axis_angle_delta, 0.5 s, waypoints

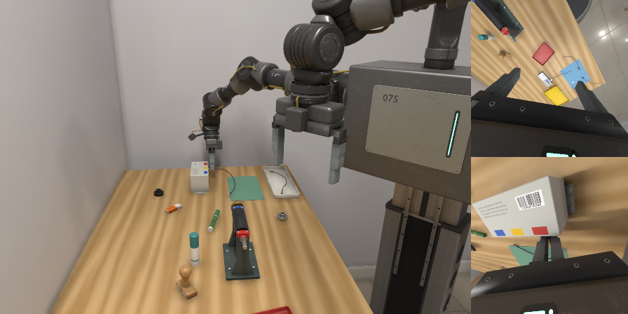R 48 -796 53, 23 26 -94, -60 -72 -35, 7. L 451 -75 386, 0 0 -100, 0 100 0, 110. Base. Camera 964 261 635, -66 -66 -36, -71 71 0

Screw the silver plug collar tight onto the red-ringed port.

right position: 0.2 0.3 -0.1; rotation: -0.76 0.65 -0.01 41.1; gripper: 1.9
left position: 0.0 0.1 0.0
base: 0.0 0.0 0.0
